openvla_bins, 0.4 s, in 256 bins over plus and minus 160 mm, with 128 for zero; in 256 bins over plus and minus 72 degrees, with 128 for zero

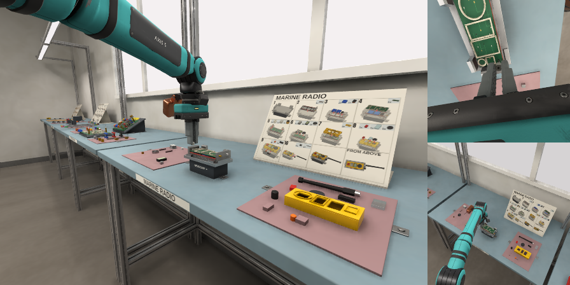R -72 -8 669, 1 98 18, -72 13 -69, 11. Camera 216, -1 -98 -18

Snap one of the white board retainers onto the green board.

127 138 129 128 128 128 0
